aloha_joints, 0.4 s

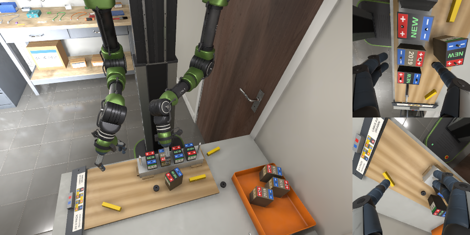R joints 4 -17 114 -29 -69 -131, 396 -291 194, -1 0 -100, -65 76 1, 91, tips 0 -54 146, 12 53 147, -12 53 147. L joints -50 -2 93 -33 -66 -122, 384 -60 150, 0 0 -100, 100 2 0, 96, tips 0 58 146, 12 -56 147, -12 -56 147. Torso joints 844. Base. Camera 852 -163 901, -65 21 -73, 27 96 4
[-0.879, -0.043, 1.618, -0.577, -1.158, -2.124, 0.76, 0.000, 0.058, 0.146, 0.012, -0.056, 0.147, -0.012, -0.056, 0.147, 0.063, -0.298, 1.984, -0.511, -1.206, -2.281, 0.72, 0.000, -0.054, 0.146, 0.012, 0.053, 0.147, -0.012, 0.053, 0.147, 0.844, 0.000, 0.000, 0.000]

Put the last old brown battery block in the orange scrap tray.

[-0.878, -0.042, 1.602, -0.580, -1.144, -2.114, 0.72, 0.000, 0.054, 0.146, 0.012, -0.051, 0.147, -0.012, -0.051, 0.147, 0.062, -0.298, 1.984, -0.511, -1.207, -2.281, 0.75, 0.000, -0.057, 0.146, 0.012, 0.056, 0.147, -0.012, 0.056, 0.147, 0.844, 0.000, 0.000, 0.000]
